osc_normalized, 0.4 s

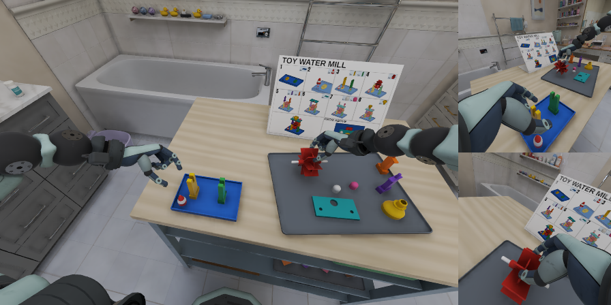R 567 -160 110, -10 46 -88, 98 22 0, 19, tips 13 16 105, 13 59 105, 6 37 62, -9 34 55. L 366 210 169, -20 -67 -71, -96 29 0, 26, tips 13 -12 105, 13 -66 105, 5 -36 62, -9 -34 55. Base. Head 12 48. Camera 132 17 549, 65 14 -75, 21 -98 0

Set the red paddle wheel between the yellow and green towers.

[-0.142, 0.293, 0.314, -0.019, 0.091, -0.050, 0.94, 0.000, 0.047, -0.013, 0.006, -0.049, -0.021, 0.000, 0.001, -0.022, 0.000, 0.000, -0.008, 0.000, 0.000, 0.000, 0.000, 0.000, 0.000, 0.36, 0.000, 0.000, 0.000, 0.000, 0.000, 0.000, 0.000, 0.000, 0.000, 0.000, 0.000, 0.000, 0.000, 0.000, 0.000, 0.000, 0.000]
